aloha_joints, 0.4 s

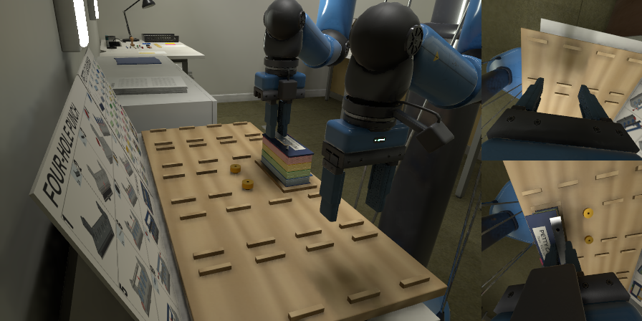R joints -39 -1 111 0 -110 -51, 347 2 129, 0 1 -100, 100 0 0, 17. L joints 16 -7 116 0 -109 -106, 369 300 120, 0 0 -100, 100 0 0, 68. Torso joints 710. Base. Camera 667 635 372, -32 -85 -41, -94 34 3
[0.286, -0.129, 2.033, 0.000, -1.908, -1.855, 0.72, -0.679, -0.009, 1.934, 0.007, -1.924, -0.888, 0.18, 0.710, 0.000, 0.000, 0.000]

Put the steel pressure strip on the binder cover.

[0.285, -0.129, 2.033, 0.000, -1.908, -1.855, 0.72, -0.695, -0.028, 1.951, 0.010, -1.924, -0.871, 0.12, 0.710, 0.000, 0.000, 0.000]
